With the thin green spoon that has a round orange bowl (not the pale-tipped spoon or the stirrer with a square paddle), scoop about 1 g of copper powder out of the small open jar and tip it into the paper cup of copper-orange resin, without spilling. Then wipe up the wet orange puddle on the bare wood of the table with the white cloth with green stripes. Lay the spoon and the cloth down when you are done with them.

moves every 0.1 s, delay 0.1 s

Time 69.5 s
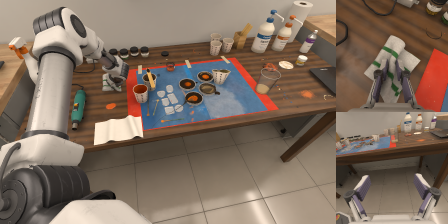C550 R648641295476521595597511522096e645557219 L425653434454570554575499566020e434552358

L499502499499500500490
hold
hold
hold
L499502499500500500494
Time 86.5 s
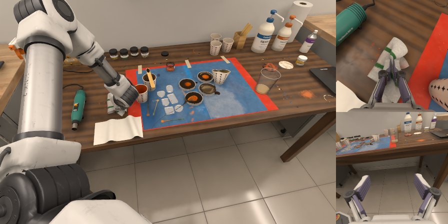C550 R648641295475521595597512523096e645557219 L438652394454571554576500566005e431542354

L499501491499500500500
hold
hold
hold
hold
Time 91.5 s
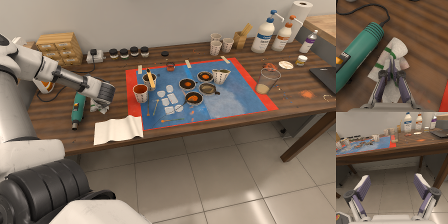C550 R648642295476521595597512522096e645557219 L417651398454571553576500565005e394557341

L498474502
L499464505
L502464515
L505469527
L509480542
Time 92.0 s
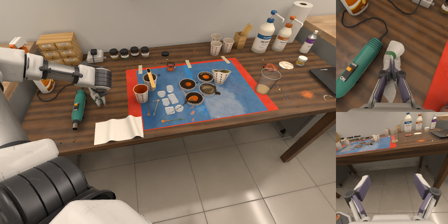C550 R648641295476521595597511522096e645557219 L418637405454571553575500566005e392553337

L513490552
L514498554501500500500
L513500552
L510500539
L507499525
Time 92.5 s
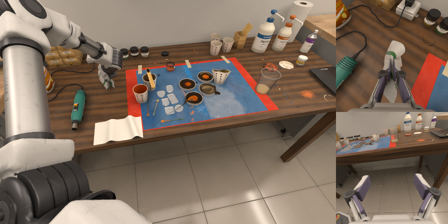C550 R648642295476521595597512522096e645557218 L424636430453571553575501566005e424541351

L503499512
hold
hold
hold
hold
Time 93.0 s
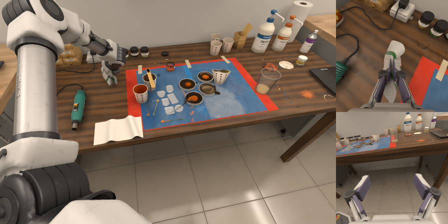C550 R648641295476521595597511522096e645557218 L425636433454571553575500566005e427542353

hold
L497499498
hold
hold
hold
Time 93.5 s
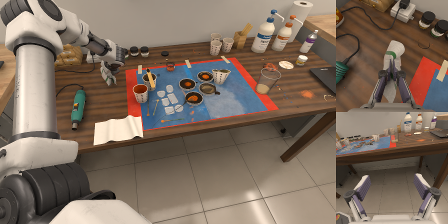C550 R648641295476521595597511522096e645557218 L424636433454571553575500566005e426542352

hold
hold
hold
hold
hold
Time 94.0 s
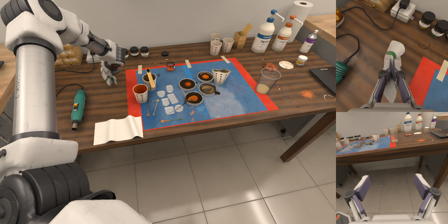C550 R648641295476521595597511522096e645557218 L424636433453571553575500566005e426542352

hold
hold
hold
hold
L499504499
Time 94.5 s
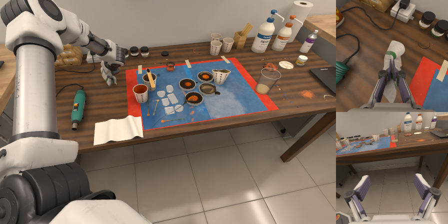C550 R648641295476521595597511522096e645557218 L424636433453571553575500566005e426542352

L500510499
L500519499
L500526499
L500528498
L500523498
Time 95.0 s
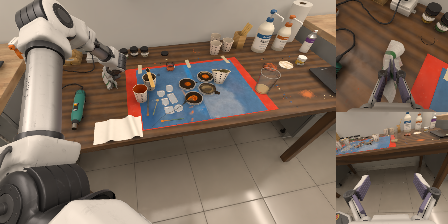C550 R648641295476521595597511522096e645557218 L424647433453571553575500566005e431548356

L500515498
L499509499
hold
hold
hold
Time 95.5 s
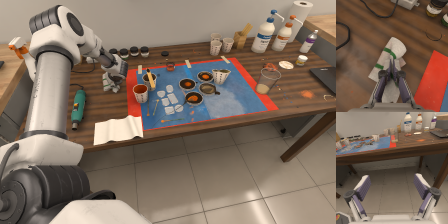C550 R648641295476521595597511522096e645557218 L424651433453570554575500566005e433551357

L500500499500500500540
L500500499500500500540
L499500498500500500540
L499499499500500500537
hold
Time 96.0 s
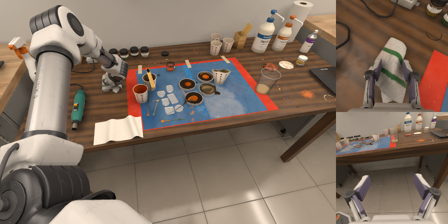C550 R648641295476521595597511522096e645557218 L424652433453570553575500566061e433551357

hold
L500497498
L500493498
L500485498
L500477498
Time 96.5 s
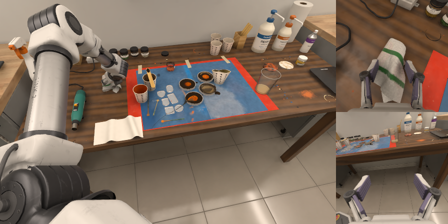C550 R648641295476521595597511522096e645557218 L424649433453570554575500566062e432549356

L502469496
L504460494
L506453492
L507450489
L508452488
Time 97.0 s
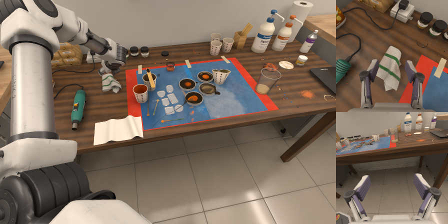C550 R648641295475521595597511523096e645557218 L427628430454570554576500566062e424537349

L508456489
L507465492
L504475494
L502486496
hold
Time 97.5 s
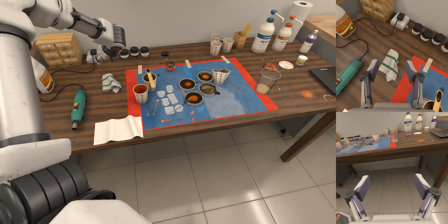C550 R648641295475521595597511522096e645557219 L430613427453570554576500566062e420528343

hold
hold
hold
hold
L501498499
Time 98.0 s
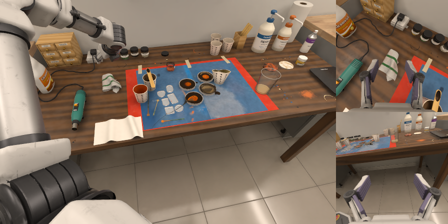C550 R648641295476521595597511522096e645557218 L430613427453570553575500566062e420528343

hold
hold
hold
hold
hold
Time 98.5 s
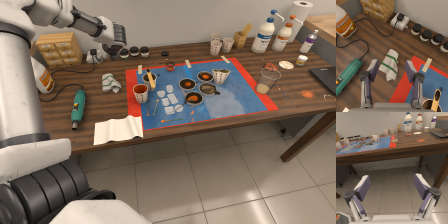C550 R648641295476521595597511522096e645557218 L430612427453570553575500566062e421528343

hold
hold
hold
hold
hold
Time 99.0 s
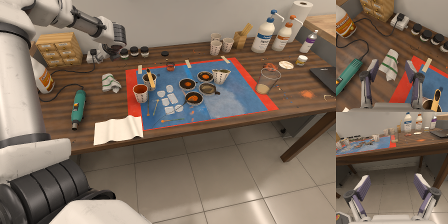C550 R648641295476521595597511522096e645557218 L430612427453570553575500566062e421528343

hold
hold
hold
hold
hold
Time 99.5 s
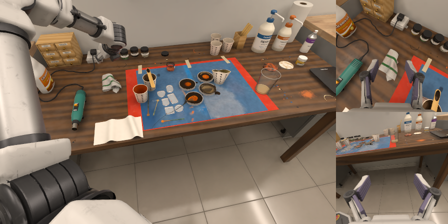C550 R648641295476521595597511522096e645557218 L430613427453570553575500566062e421528343

done
